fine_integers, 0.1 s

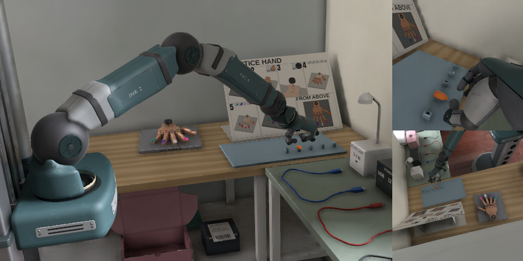R 736 383 50, 6 44 -90, 100 -3 5, 11, tips 18 29 106, 18 65 107, 6 43 74. Base. Camera 190 -939 591, 15 93 -32, 98 -18 -6
73623,38253,4985,-20095,-19712,-5132,1071,1755,2857,10617,1766,6514,10740,621,4343,7428,0,0,0

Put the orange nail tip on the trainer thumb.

74190,38898,3855,-20057,-19831,-5025,1108,1750,2837,10626,1760,6528,10747,608,4362,7405,-3,0,1
